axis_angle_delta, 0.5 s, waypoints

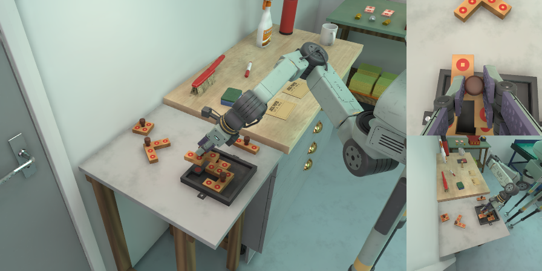R 627 258 98, 54 16 -83, 28 -96 0, 21. Base. Camera 40 833 830, 55 -54 -64, -70 -71 0

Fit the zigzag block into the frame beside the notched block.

position: -2.7 2.0 -0.6; rotation: 0.03 0.00 -1.00 4.1; gripper: 0.0
base: 0.0 0.0 0.0
